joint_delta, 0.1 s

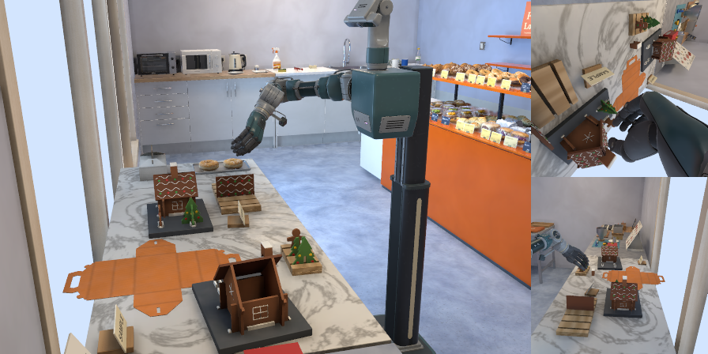R joints 80 49 -82 125 53 -60 -34, 533 -47 219, 77 -18 -62, -4 95 -32, 18, tips 15 30 125, 21 63 126, 4 63 125, -13 64 121, -27 65 109. Torso joints 749. Base. Camera 799 1619 630, -20 -93 -29, -98 22 -2

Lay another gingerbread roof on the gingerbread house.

R416636514573418639511501t500500500m500500500r500500500l500499500 B500500500
